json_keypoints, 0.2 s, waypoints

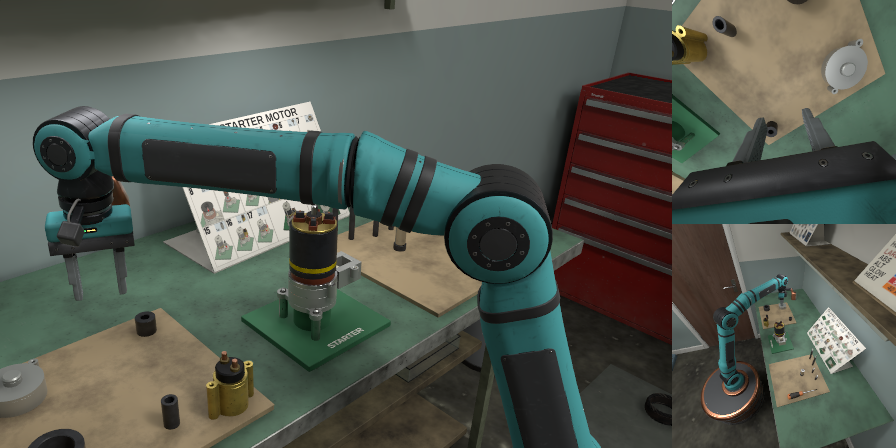R 732 318 164, 0 -1 -100, 56 83 0, 50. Base. Camera 8 739 654, 52 -73 -44, -80 -59 4
{"arm": {"points": [732.0, 318.4, 284.3, 712.8, 288.8, 164.4, 751.9, 346.6, 164.2]}, "base": [0.0, 0.0, 0.000]}

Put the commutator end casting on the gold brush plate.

{"arm": {"points": [756.9, 373.8, 261.5, 738.6, 343.4, 141.7, 775.6, 402.6, 141.4]}, "base": [0.0, -0.2, 0.000]}
